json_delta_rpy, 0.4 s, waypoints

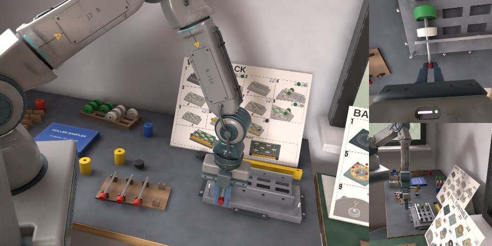R 102 -478 46, 0 0 -100, -42 -91 0, 14. Base. Camera -526 -219 648, 85 -20 -50, -19 -98 7

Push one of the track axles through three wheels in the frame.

{"arm": {"position": {"x": 40.3, "y": -18.0, "z": -1.0}, "rotation": {"roll": 0.0, "pitch": 0.1, "yaw": 0.0}, "grip": 0.07}, "base": {"forward": -0.1, "left": 0.0, "turn_left": 0.0}}
